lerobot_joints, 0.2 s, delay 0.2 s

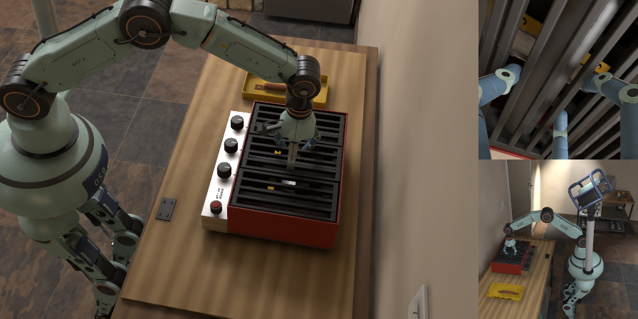R joints -7 44 71 -1 60 -83, 607 71 977, -1 0 -100, -1 100 0, 63, tips 0 -51 147, 27 19 145, -28 19 145. Torso joints 307. Base. Camera 634 -758 1954, -12 62 -77, 98 20 0
{"j1.pos": -6.7, "j2.pos": 44.2, "j3.pos": 70.6, "j4.pos": -0.9, "j5.pos": 60.4, "j6.pos": -83.3, "grip.pos": 44, "thumb_x.pos": 0.0, "thumb_y.pos": -51.0, "thumb_z.pos": 146.7, "index_x.pos": 27.0, "index_y.pos": 19.5, "index_z.pos": 145.4, "middle_x.pos": -28.0, "middle_y.pos": 19.3, "middle_z.pos": 145.3, "t1.pos": 307.2, "forward.pos": 0.0, "left.pos": 0.0, "turn_left.pos": 0.0}

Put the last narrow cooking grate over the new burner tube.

{"j1.pos": -6.8, "j2.pos": 43.8, "j3.pos": 70.6, "j4.pos": -1.1, "j5.pos": 60.9, "j6.pos": -83.1, "grip.pos": 49, "thumb_x.pos": 0.0, "thumb_y.pos": -55.4, "thumb_z.pos": 146.9, "index_x.pos": 31.1, "index_y.pos": 21.9, "index_z.pos": 145.7, "middle_x.pos": -32.1, "middle_y.pos": 21.8, "middle_z.pos": 145.7, "t1.pos": 307.0, "forward.pos": 0.0, "left.pos": 0.0, "turn_left.pos": 0.0}
